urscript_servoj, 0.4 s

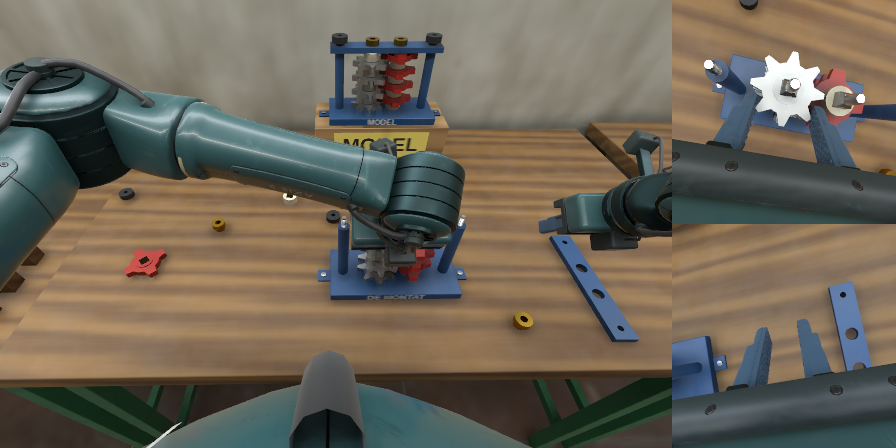R joints 113 84 -123 125 -121 56 52, 454 -359 113, 57 -1 -82, -2 -100 0, 28. L joints 94 1 -98 104 -117 88 105, 421 -81 118, 50 -1 -87, -1 -100 0, 53. Torso joints 371. Base. Camera 110 -2 480, 70 -1 -72, -2 -100 0
servoj([1.9755, 1.4700, -2.1483, 2.1888, -2.1165, 0.9802, 0.9125]) # right
rq_move(191) # right
servoj([1.6403, 0.0170, -1.7157, 1.8074, -2.0485, 1.5343, 1.8273]) # left
rq_move(131) # left
set_torso([0.371])
set_base([0.000, 0.000, 0.0000])

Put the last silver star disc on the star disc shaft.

servoj([1.6361, 0.0159, -1.7200, 1.8065, -2.0543, 1.5319, 1.8297]) # left
rq_move(154) # left
set_base([0.000, 0.000, -0.0001])
